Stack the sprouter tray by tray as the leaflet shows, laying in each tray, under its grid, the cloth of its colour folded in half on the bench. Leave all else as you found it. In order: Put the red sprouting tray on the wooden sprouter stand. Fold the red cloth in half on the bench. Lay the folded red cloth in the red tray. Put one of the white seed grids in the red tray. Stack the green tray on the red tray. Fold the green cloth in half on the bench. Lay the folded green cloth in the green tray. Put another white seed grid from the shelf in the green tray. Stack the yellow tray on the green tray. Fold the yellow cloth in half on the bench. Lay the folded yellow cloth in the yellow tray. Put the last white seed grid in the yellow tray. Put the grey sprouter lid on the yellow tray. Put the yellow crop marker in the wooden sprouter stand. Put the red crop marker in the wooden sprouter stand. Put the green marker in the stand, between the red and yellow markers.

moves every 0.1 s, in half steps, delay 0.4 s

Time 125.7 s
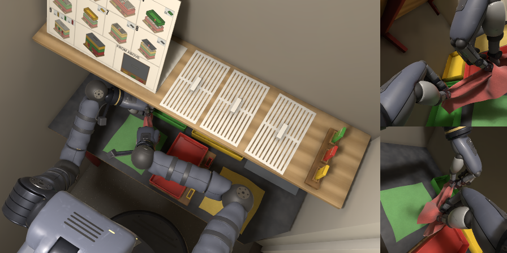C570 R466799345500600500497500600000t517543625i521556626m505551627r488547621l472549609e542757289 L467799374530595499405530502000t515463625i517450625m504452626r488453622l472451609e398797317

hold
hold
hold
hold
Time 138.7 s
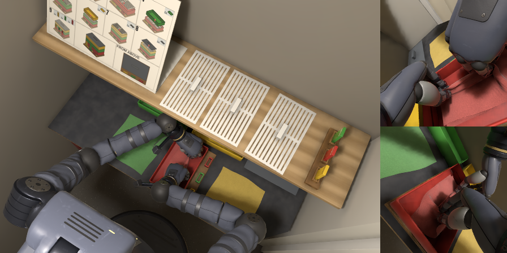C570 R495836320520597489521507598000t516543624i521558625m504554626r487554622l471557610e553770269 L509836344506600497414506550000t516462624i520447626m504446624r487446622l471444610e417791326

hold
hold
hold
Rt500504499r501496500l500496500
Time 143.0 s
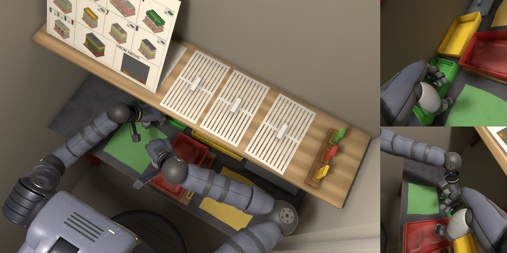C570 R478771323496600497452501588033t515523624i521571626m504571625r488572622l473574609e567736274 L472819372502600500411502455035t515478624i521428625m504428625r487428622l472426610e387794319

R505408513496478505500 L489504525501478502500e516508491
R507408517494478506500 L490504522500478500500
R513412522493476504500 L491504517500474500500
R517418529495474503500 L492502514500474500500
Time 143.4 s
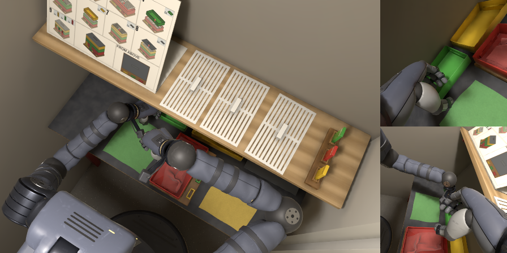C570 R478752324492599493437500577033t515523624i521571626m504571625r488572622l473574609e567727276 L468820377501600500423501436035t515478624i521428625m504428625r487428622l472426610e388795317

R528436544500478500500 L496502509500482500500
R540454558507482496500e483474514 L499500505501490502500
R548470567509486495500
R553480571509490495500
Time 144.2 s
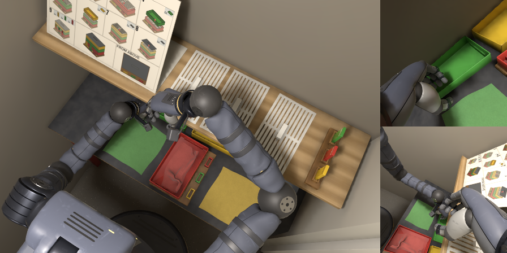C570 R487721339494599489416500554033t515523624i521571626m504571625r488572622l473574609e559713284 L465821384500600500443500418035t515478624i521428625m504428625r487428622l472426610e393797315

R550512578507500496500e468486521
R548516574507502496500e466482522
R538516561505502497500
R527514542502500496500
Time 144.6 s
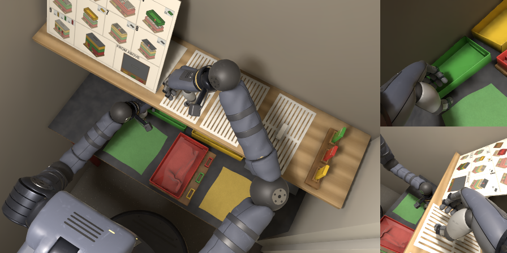C570 R497720353496600494413500550033t515523624i521571626m504571625r488572622l473574609e554712288 L465821383500600500443500418035t515478624i521428625m504428625r487428622l472426610e393797315

R513508522
R504502507
L501500497
hold
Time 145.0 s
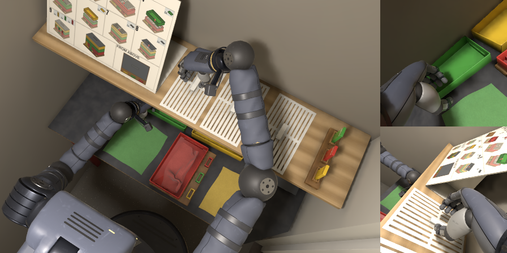C570 R509723371499600498413500550033t515523624i521571626m504571625r488572622l473574609e546709293 L465821383500600500443500418035t515478624i521428625m504428625r487428622l472426610e393797315

hold
hold
R501504502
R501510502503500501500
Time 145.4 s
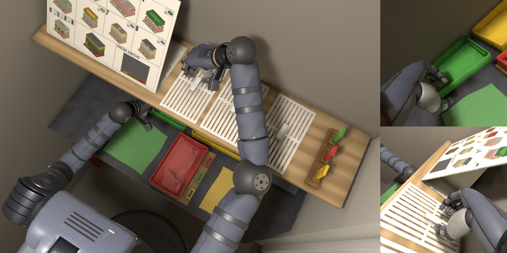C570 R510724374500600499413501550033t515523624i521571626m504571625r488572622l473574609e544708295 L465821383500600500443500418035t515478624i521428625m504428625r487428622l472426610e393797315

R500516504
R502520503
R502524503
R502526503
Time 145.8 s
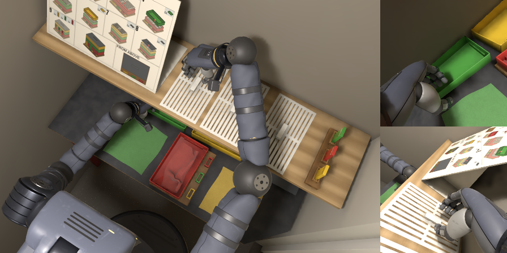C570 R511725374500600499413500550033t515523624i521571626m504571625r488572622l473574609e544708295 L465821383500600500443500418035t515478624i521428625m504428625r487428622l472426610e393798315

R499524503
R500522500
R500518500
R500514500
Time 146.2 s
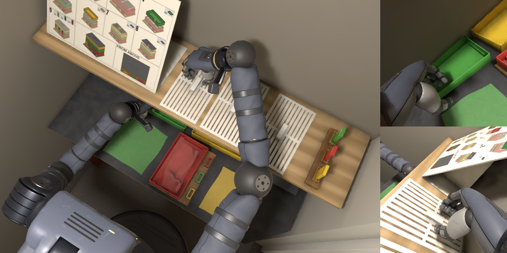C570 R511730375500600500413500550033t515523624i521571626m504571625r488572622l473574609e545711295 L466821383500600500443500418035t515478624i521428625m504428625r487428622l472426610e393798315

R500508500
hold
hold
Rt501505500i500494500m500495500r500494500l500496500
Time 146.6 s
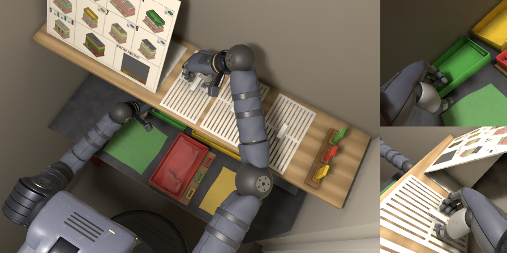C570 R511734375500600500413500550033t515523624i521571626m504571625r488572622l473574609e546714294 L466821383500600500443500418035t515478624i521428625m504428625r487428622l472426610e393798315

hold
Rt500505500r500494500l500496500
Rt500504500i500494500m500495500r500494500l500495500
Rt500504500i500494500r500494500l500495500
Rt500504500i500494500m500495500r500494500l500494500
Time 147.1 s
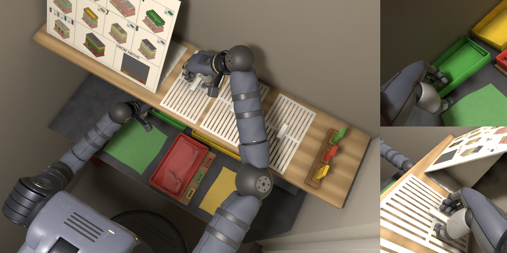C570 R511734375500600500413499550029t515524624i521569626m504568625r488569622l472572609e546715294 L465821383500600500443500418035t515478624i521428625m504428625r487428622l472426610e393798315

Rt500504500i500493499m500495500r500494500l500494500
Rt500504500i500493499m500495500r500494500l500494500
Rt500504500i500494500m500495500r500494499l500494500
Rt500505500i500499500m500500499r500494499l500494500
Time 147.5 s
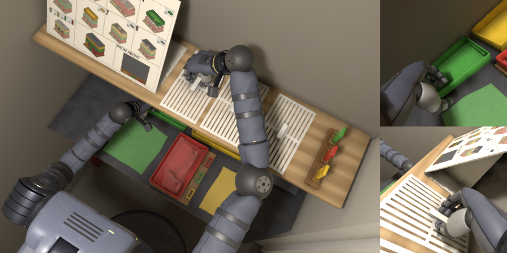C570 R511734375500600500413499550019t515529624i521564626m504563625r488562622l472567610e546715294 L465821383500600500443500418035t515478624i521428625m504428625r487428622l472426610e393798315

Rt500507498i499496498m500499499r500498500
Rt501514495i499493497m500497498
Rt502520492i499488495m500494498
Rt502518493
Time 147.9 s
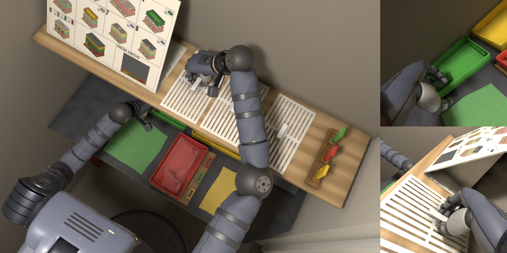C570 R511734375500600500413500550011t515532625i521558626m504559626r488555622l472560610e546715294 L465821383500600500443500418035t515478624i521428625m504428625r487428622l472426610e393798315

Rt502519494i499487496m501494498r500499500l500498500
Ri499488496
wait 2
R500496500
R500490500
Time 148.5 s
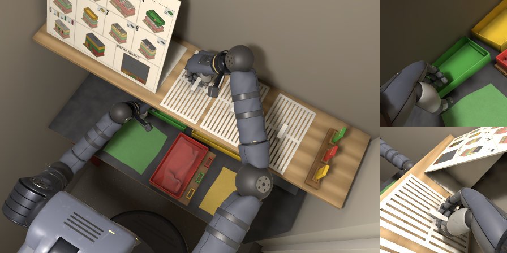C570 R511734375500600500413500550009t515534624i521558625m504558625r488553622l472555610e546715294 L465821383500600500443500418035t515478624i521428625m504428625r487428622l472426610e393798315

R499480498
R497472495
R494468490
R492472486
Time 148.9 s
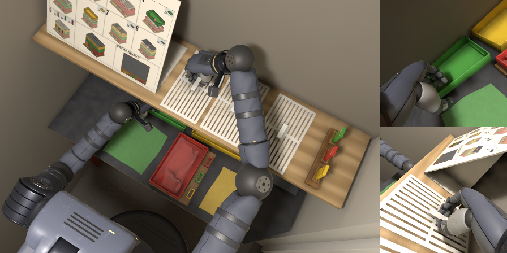C570 R511734375500600500413500550009t515534624i520558626m504558625r488552622l472554610e546715294 L466821383500600500443500418035t515478624i521428625m504428625r487428622l472426610e393798315

R490478483
R489482481
R489486481
R492492486
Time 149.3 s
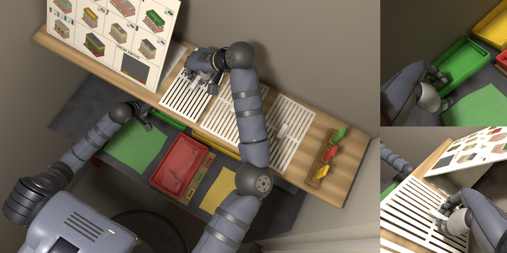C570 R510728374500600500413500550009t515534624i520558626m504558625r488552622l472554610e545712294 L465821383500600500443500418035t515478624i521428625m504428625r487428622l472426610e393798315

R495496491
hold
R500500500
hold
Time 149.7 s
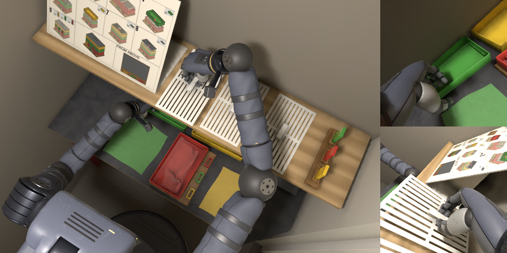C570 R508725370500600500413500550009t515534624i520558626m504558625r488552622l472553610e548711293 L466821383500600500443500418035t515478624i521428625m504428625r487428622l472426610e393798315

R498500497
R491496484e513496490
R484494468498500501500
R472492447497500502500
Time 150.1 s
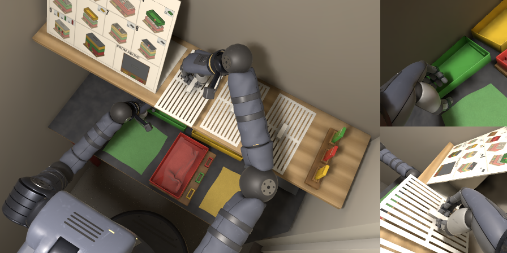C570 R508725370500600500413500550009t515534624i520558626m504558625r488552622l472553610e548711292 L466821383500600500443500418035t515478624i521428625m504428625r487428622l472426610e393798315

R461492433495500503500
R457492426492500502500
R457494426492500502500
R457496426493500504500e527504475
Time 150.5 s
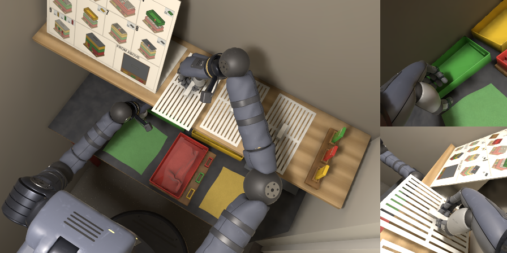C570 R505724365500600499413500550009t515534624i520558626m504558625r488552622l472553610e551711291 L465821383500600500443500418035t515478624i521428625m504428625r487428622l472426610e393797315

R457500426493500504500
R457502426493500504500
R455504427493500504500
R455506427493500504500
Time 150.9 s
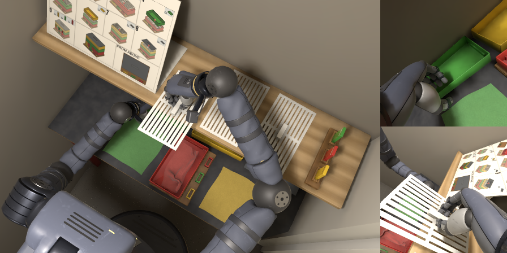C570 R496723349498600495413501550009t515534624i520558626m504558625r488552622l472553610e557714286 L465821383500600500443500418035t515478624i521428625m504428625r487428622l472426610e393797315

R456510428493500504500
R457514430491500505500
R459524434491500505500e512510489
R472548452497500506500
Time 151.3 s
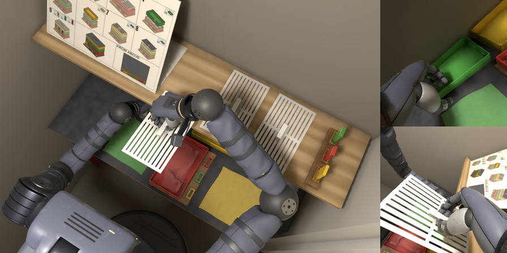C570 R486723333495599491413501550009t515534624i520558626m504558625r488552622l472553610e561715282 L466821383500600500443500418035t515478624i521428625m504428625r487428622l472426610e393798315

R487572473502500508500
R495584487504500507500
R498586492503500505500
R497586495505500504500
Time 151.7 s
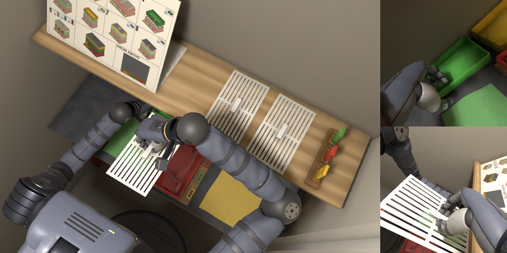C570 R477728318492599486413500550009t515534624i520558626m504558625r488552622l472553610e563717280 L465821383500600500443500418035t515478624i521428625m504428625r487428622l472426610e393798315

R498586497505500504500
R501586497505500504500
R502586499505500501500
R504586500506500499500e508544470
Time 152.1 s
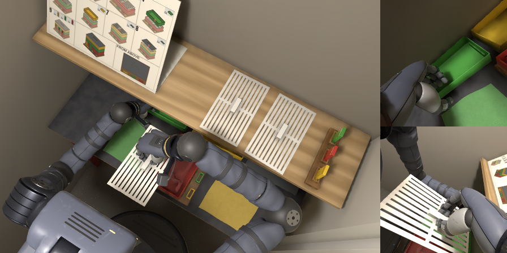C570 R476746315487599488414495550009t515534624i520558626m504558625r488552622l472553610e567729275 L466821383500600500443500418035t515478624i521428625m504428625r487428622l472426610e393798315

R506584503506500499500e505540472
R509584504506500499500e504540470
R513584506505500497500
R516584507505502497500
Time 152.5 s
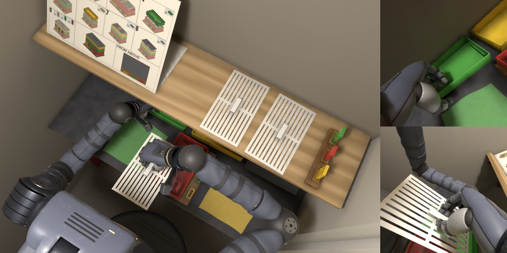C570 R476765315486599492414491550009t515534624i520558626m504558625r488552622l472553610e569742270 L466821383500600500443500418035t515478624i521428625m504428625r487428622l472426610e393798315

R517584509506502499500
R518582511506500499500
R522580515505500497500
R526578522503500494500
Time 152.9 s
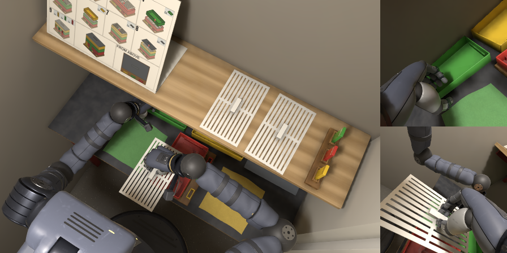C570 R478783316487599496414491549009t515534624i520558626m504558625r488552622l472553610e569750263 L466821383500600500443500418035t515478624i521428625m504428625r487428622l472426610e393798315

R529574527502500492500
R534566536501500490500
R540560541499502491500
R546554547499502491500
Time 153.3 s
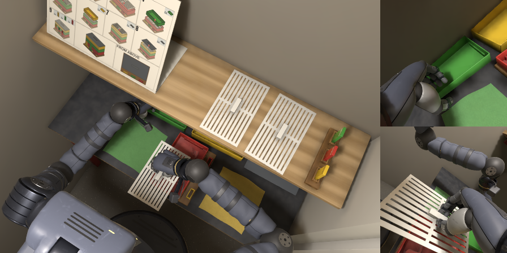C570 R482801319489599500414491550009t515534624i520558626m504558625r488552622l472553610e569759257 L466821383500600500443500418035t515478624i521428625m504428625r487428622l472426610e393798315

R546548547499500491500
R537536541500500493500
R527526531501500495500
R513512515
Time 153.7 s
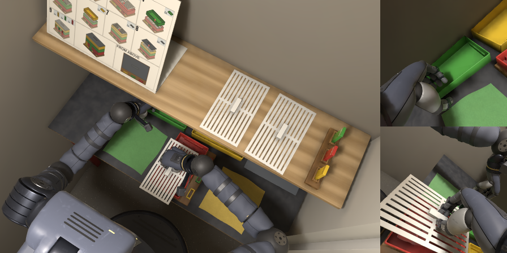C570 R491815327496600500413496550009t515534624i520558626m504558625r488552622l472553610e567762257 L465821383500600500443500418035t515478624i521428625m504428625r487428622l472426610e393798315

hold
R500498500
hold
R500500500
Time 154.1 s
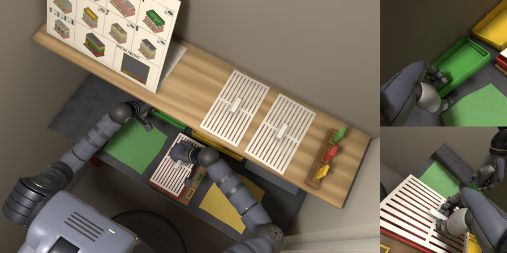C570 R498823335500600500413500550009t515534624i520558626m504558625r488552622l472553610e564763261 L466821383500600500443500418035t515478624i521428625m504428625r487428622l472426610e393798315

R500506500
R501512502e498500501
R501516502501502502500e498502501
R499516503
R499518498
R500516500
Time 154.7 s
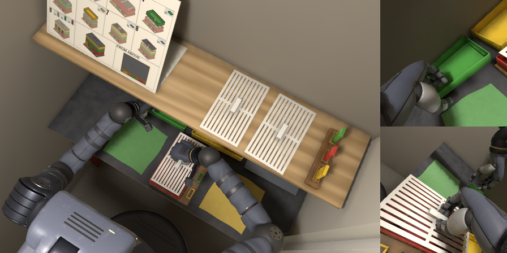C570 R498823336500600500413500550009t515534624i520558626m504558625r488552622l472553610e564764261 L466821383500600500443500418035t515478624i521428625m504428625r487428622l472426610e393798315

R500516500
R500514500
hold
hold
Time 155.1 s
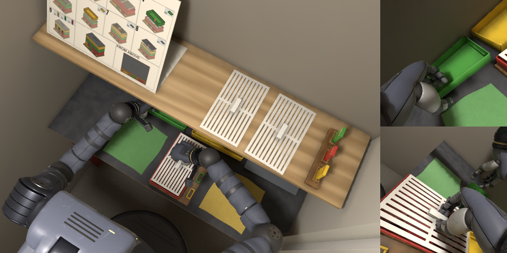C570 R498827336500600500414499551009t515534624i520558626m504558625r488552622l472553610e563765261 L466821383500600500443500418035t515478624i521428625m504428625r487428622l472426610e393798315

hold
R500502500
R500506500
R499508498
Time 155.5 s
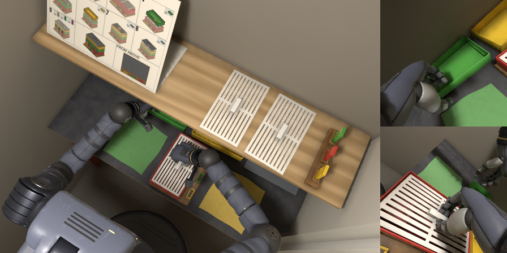C570 R498830336500600500414499551009t515534624i520558626m504558625r488552622l472553610e563766261 L466821383500600500443500418035t515478624i521428625m504428625r487428622l472426610e393798315

R500508500
R500508500
R500508500
R500508500
R500508500
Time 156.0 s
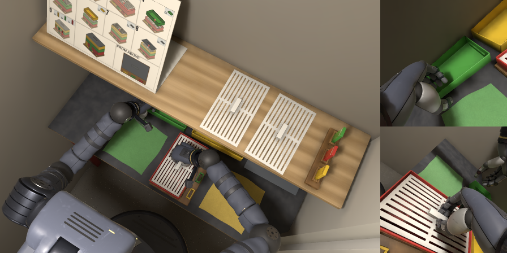C570 R498831336500600500414499551009t515534624i520558626m504558625r488552622l472553610e562766261 L466821383500600500443500418035t515478624i521428625m504428625r487428622l472426610e393798315

R500508500
R500508500
R500508500
R500510500
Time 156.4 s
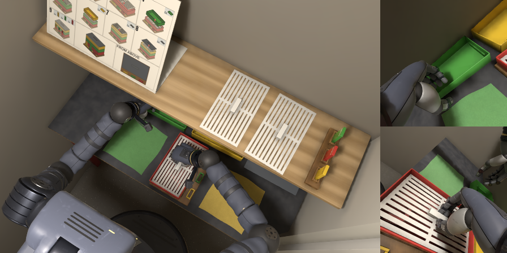C570 R498832336500600500414500551009t515534624i520558626m504558625r488552622l472553610e562767261 L466821383500600500443500418035t515478624i521428625m504428625r487428622l472426610e393798315

R500500500
hold
hold
hold
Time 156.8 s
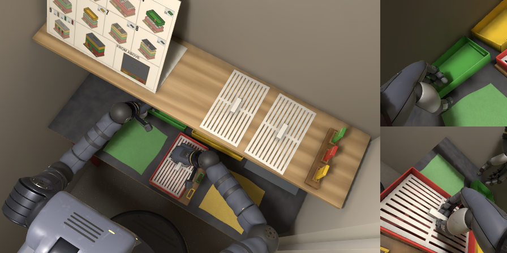C570 R498834336499600501414499551009t515534624i520558626m504558625r488552622l472553610e561768260 L466820383500600500443500418035t515478624i521428625m504428625r487428622l472426610e393798315

hold
Rt501518493i500488495m499495498
Rt500510497i500493498m500497499
Rt500501500i500499500m500499500
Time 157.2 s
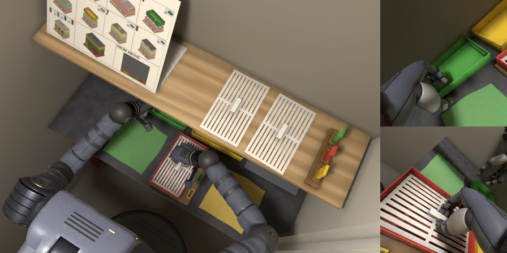C570 R498834336500600500414499551009t515534624i520558626m505558625r488552622l472553610e561768261 L466821383500600500443500418035t515478624i521428625m504428625r487428622l472426610e393798315

Rt500499500i499501500m501501500r500502500l500502500
Rt500498500i499503500m501503500r500503500l500503500
Rt500497500i500504500m500504500r500505500l500505500
Rt500494500i500509500m500507500r500509500l500507500
Rt500488499i501515499m500510500r500512500l500517500
Rt500487499i501515499m500509500
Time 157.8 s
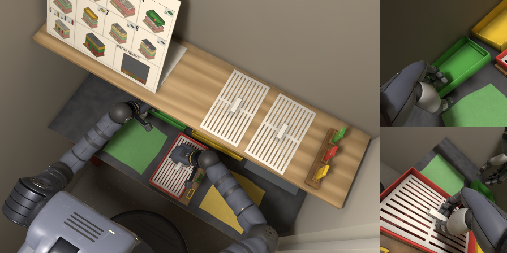C570 R498834336500600501414499551012t515532625i520559626m504559626r488553622l472554610e561768261 L465821383500600500443500418035t515478624i521428625m504428625r487428622l472426610e393798315

Rt500491499i501509499r500510500
Rt500499500i501500500r500507500l501504499
Rt500503501i500496501m499501500
hold
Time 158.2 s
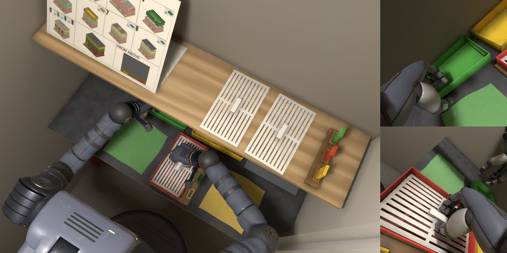C570 R498834336500600500414499551025t515527625i520567626m505566626r488561622l472563610e561768261 L466821383500600500443500418035t515478624i521428625m504428625r487428622l472426610e393798315

hold
hold
R502494499t500501500
R500480500
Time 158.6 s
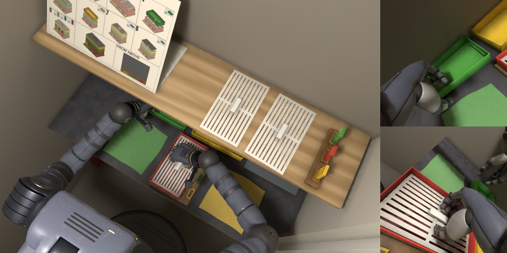C570 R498834336500600500414499551037t515521624i521573626m504572626r488572622l473574609e561768261 L466821383500600500443500418035t515478624i521428625m504428625r487428622l472426610e393798315

R500460500
R500442500
R505436493500504500500
R514438480500514500500
R527450466498520501500
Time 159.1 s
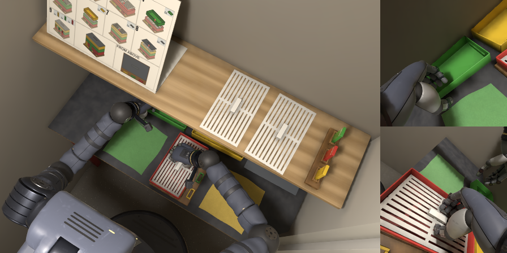C570 R498832336500600500414499551035t515522625i521572626m504572626r488572622l473574609e562767260 L466821383500600500443500418035t515478624i521428625m504428625r487428622l472426610e393798315

R535462457498520501500
R541472451499518498500
R543478447499518498500
R543480447498518501500
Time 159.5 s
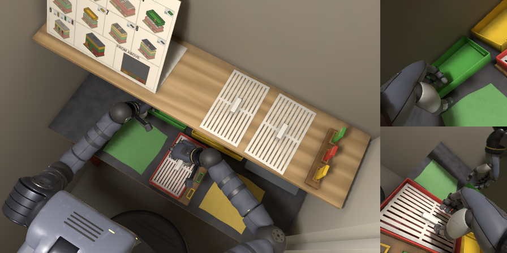C570 R499821335500600501415499553035t515522625i521572626m504572626r488572622l473574609e566762258 L465821383500600500443500418035t515478624i521428625m504428625r487428622l472426610e393798315

R543482447498520501500e529472430
R545482446500522500500
R546482448500522500500
R546484448500522500500
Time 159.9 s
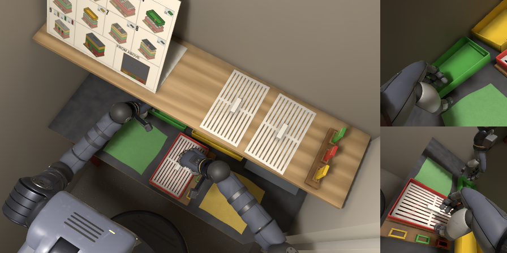C570 R508812324500600500425500566035t515522625i521572626m504572626r488572622l473574609e574758245 L466821383500600500443500418035t515478624i521428625m504428625r487428622l472426610e393798315

R546486448500522500500
R542488453498520501500
R534492462498514501500
R521496476499510498500
